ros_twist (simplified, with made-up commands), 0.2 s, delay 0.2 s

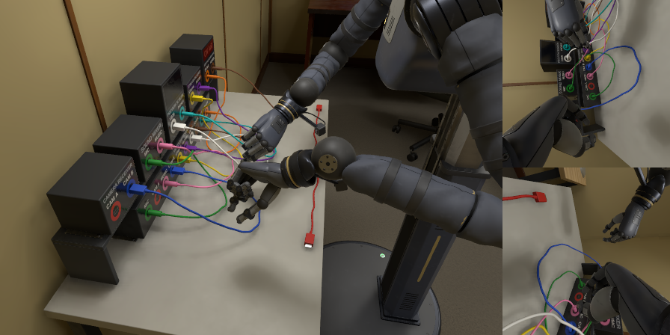R 419 99 125, 72 9 -69, -2 99 12, 5, tips 15 32 124, 16 62 125, 7 43 74, -10 40 67, -21 39 60. L 389 334 166, 54 48 -70, -66 75 0, 9, tips 15 -30 124, 15 -63 125, 6 -43 74, -10 -40 66, -22 -39 60. Base. Camera 266 829 673, 15 -78 -61, -98 -18 0

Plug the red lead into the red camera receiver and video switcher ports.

right_twist: {linear: {x: -0.032, y: -0.093, z: 0.011}, angular: {x: -0.02, y: 0.00, z: -0.30}}
right_gripper: {position: 0.014}
right_thumb: {thumb_x: 0.000, thumb_y: 0.000, thumb_z: 0.000}
right_index: {index_x: 0.000, index_y: 0.000, index_z: 0.000}
right_middle: {middle_x: 0.000, middle_y: 0.000, middle_z: 0.000}
right_ring: {ring_x: 0.000, ring_y: 0.000, ring_z: 0.000}
right_little: {little_x: 0.000, little_y: 0.000, little_z: 0.000}
left_twist: {linear: {x: 0.000, y: 0.000, z: 0.000}, angular: {x: 0.00, y: 0.00, z: 0.00}}
left_gripper: {position: 0.009}
left_thumb: {thumb_x: 0.000, thumb_y: 0.000, thumb_z: 0.000}
left_index: {index_x: 0.000, index_y: 0.000, index_z: 0.000}
left_middle: {middle_x: 0.000, middle_y: 0.000, middle_z: 0.000}
left_ring: {ring_x: 0.000, ring_y: 0.000, ring_z: 0.000}
left_little: {little_x: 0.000, little_y: 0.000, little_z: 0.000}
cmd_vel: {linear: {x: 0.000, y: 0.000}, angular: {z: 0.00}}
